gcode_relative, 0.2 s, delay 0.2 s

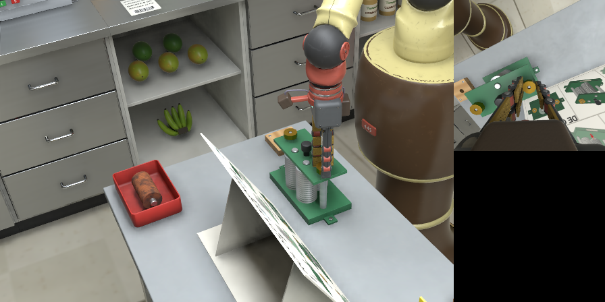R 529 261 142, 1 1 -100, 43 90 1, 29. Base. Camera 1118 1111 968, -32 -73 -60, -89 45 -9

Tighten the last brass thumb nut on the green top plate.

G91 G1 X0.3 Y-0.2 Z-0.2 A0.4 B0.3 C-21.9 S20.3
